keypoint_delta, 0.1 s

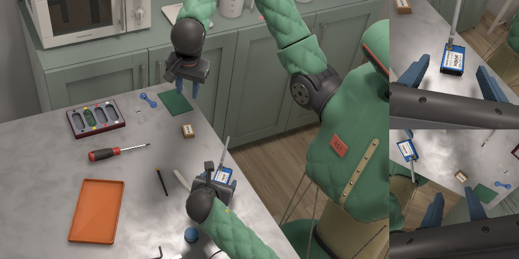R 32 896 1043, 4 99 12, -94 0 33, 36. L 139 1112 897, 28 49 82, 95 0 -32, 80. Camera 1164, 4 71 70, 100 -6 0

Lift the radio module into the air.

R500500500 L506524515489501504508500497
